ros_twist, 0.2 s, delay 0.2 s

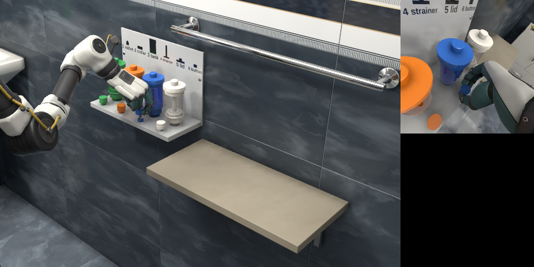R 461 -455 103, 28 -3 -96, -13 -99 0, 19, tips 16 29 124, 24 63 125, 6 63 125, -10 43 56, -22 42 51. Base. Camera -896 -901 760, 87 17 -46, 20 -98 2

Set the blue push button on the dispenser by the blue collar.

twist: {linear: {x: -0.001, y: 0.001, z: -0.036}, angular: {x: 0.00, y: 0.00, z: 0.00}}
gripper: {position: 0.004}
thumb: {thumb_x: -0.003, thumb_y: -0.005, thumb_z: 0.000}
index: {index_x: 0.000, index_y: 0.000, index_z: 0.000}
middle: {middle_x: 0.000, middle_y: 0.000, middle_z: 0.000}
ring: {ring_x: 0.000, ring_y: 0.000, ring_z: 0.000}
little: {little_x: 0.000, little_y: 0.000, little_z: 0.000}
cmd_vel: {linear: {x: 0.000, y: 0.000}, angular: {z: 0.00}}
